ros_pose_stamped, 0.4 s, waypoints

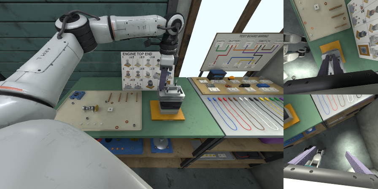R 405 -302 299, 0 0 -100, 0 -100 0, 128. L 529 184 210, 0 0 -100, 91 41 0, 15. Base. Head 34 42. Camera 139 47 506, 62 42 -67, 56 -83 0
right_pose: {position: {x: 0.4049, y: -0.3023, z: 0.2985}, orientation: {x: -1.000, y: 0.001, z: 0.000, w: 0.001}}
right_gripper: {position: 0.1280}
left_pose: {position: {x: 0.5291, y: 0.1839, z: 0.2105}, orientation: {x: 0.543, y: 0.840, z: 0.000, w: 0.000}}
left_gripper: {position: 0.0149}
base: {forward: 0.0000, left: 0.0000, turn_left: 0.000}
head: {pan: 0.593, tilt: 0.731}

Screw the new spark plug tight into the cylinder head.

right_pose: {position: {x: 0.4048, y: -0.3023, z: 0.2986}, orientation: {x: -1.000, y: 0.001, z: 0.000, w: 0.001}}
left_pose: {position: {x: 0.5291, y: 0.1840, z: 0.2058}, orientation: {x: 0.544, y: 0.839, z: -0.002, w: 0.003}}
left_gripper: {position: 0.0000}
base: {forward: -0.0003, left: 0.0000, turn_left: 0.000}
